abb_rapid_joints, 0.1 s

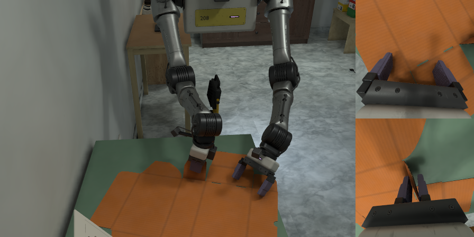R joints 39 -8 -10 55 -10 -100 122, 610 -138 48, -5 -20 -98, -94 35 -2, 16. L joints 39 1 -29 47 48 -46 135, 680 26 23, 44 -55 -71, -78 -63 0, 94. Torso joints 410. Base. Camera 1487 -194 783, -85 0 -53, 2 100 -4
T_ROB_R: MoveAbsJ [39.4,-8.1,-9.8,54.5,-10.4,-100.1,121.9], vmax, fine, tool0;
T_ROB_R: g_MoveTo 16.5;
T_ROB_L: MoveAbsJ [39.3,0.6,-28.7,47.0,48.4,-46.5,135.2], vmax, fine, tool0;
T_ROB_L: g_MoveTo 93.8;
Set_torso [409.7];
Set_base [0.0,0.0,0.0];

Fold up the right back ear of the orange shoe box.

T_ROB_R: MoveAbsJ [39.5,-8.1,-9.7,54.1,-10.2,-100.9,121.7], vmax, fine, tool0;
T_ROB_R: g_MoveTo 16.3;
T_ROB_L: MoveAbsJ [38.9,0.6,-29.0,46.5,48.7,-46.8,134.2], vmax, fine, tool0;
T_ROB_L: g_MoveTo 94.0;
Set_base [0.1,0.0,0.0];
